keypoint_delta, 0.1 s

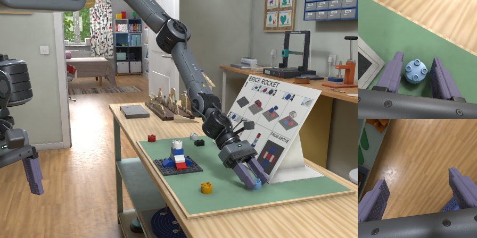R -305 302 614, 12 99 2, -54 8 -84, 94. L 218 404 941, 50 62 -61, -77 0 -63, 44. Base. Camera 1235, 0 23 97, 100 0 0

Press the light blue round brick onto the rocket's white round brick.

L500500500531500525469499475 B500500500
